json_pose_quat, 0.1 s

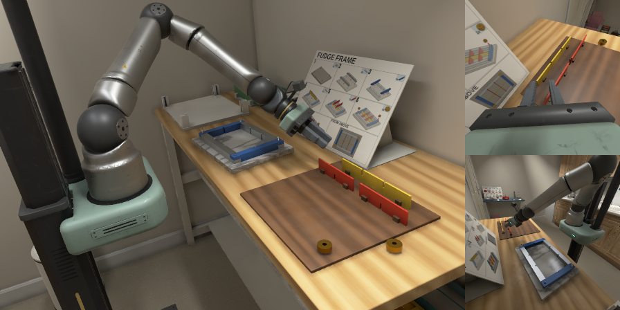R 583 -117 99, 47 -65 -60, -81 -59 0, 26. Camera 32 -884 513, 31 85 -42, 91 -39 -12
{"arm": {"position": [0.583, -0.117, 0.099], "rotation": [0.202, 0.797, -0.407, 0.397], "gripper": 0.026}}

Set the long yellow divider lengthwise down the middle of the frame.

{"arm": {"position": [0.593, -0.145, 0.100], "rotation": [0.236, 0.762, -0.463, 0.387]}}
